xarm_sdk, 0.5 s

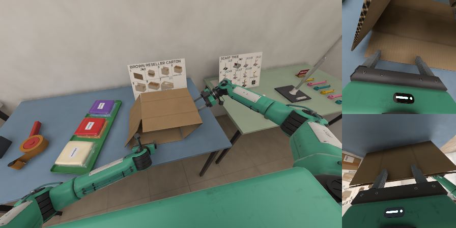R 656 -280 130, 1 82 -58, -100 2 0, 70. L 513 62 19, 73 0 -68, -1 -100 0, 100. Base. Head -11 49. Camera 130 -18 699, 65 -13 -75, -20 -98 0
right.set_servo_cartesian([655.8, -280.4, 130.4, 179.9, 54.6, -91.0])
right.set_gripper_position(543)
left.set_servo_cartesian([512.6, 62.4, 18.7, -180.0, -46.9, -0.3])
left.set_gripper_position(773)
base.move(0.0, 0.0, 0.0)
head.move(-11.5, 48.7)

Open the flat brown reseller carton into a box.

right.set_servo_cartesian([657.2, -194.0, 156.7, 179.6, 60.5, -91.2])
left.set_servo_cartesian([512.6, 63.4, 12.8, -179.9, -46.5, -0.3])
base.move(0.0, -0.1, 0.0)
